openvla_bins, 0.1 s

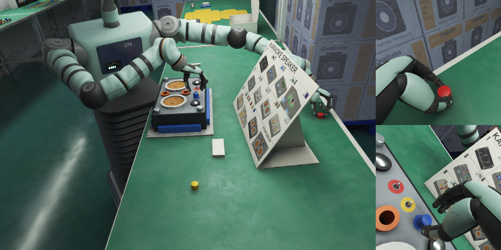R 29 -144 1114, 10 83 55, 97 -20 12, 34, tips 13 16 104, 18 63 105, 4 63 105. L 501 -42 1075, -10 99 -1, -95 -9 30, 9, tips 13 -23 104, 14 -52 105, 5 -37 58. Base. Camera 612, -9 -83 -54

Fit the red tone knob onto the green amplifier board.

128 128 128 128 128 128 107 128 128 128 128 128 128 128 128 128 128 127 127 128 128 128 0 128 128 128 128 128 128 128 128 128 128 128 128
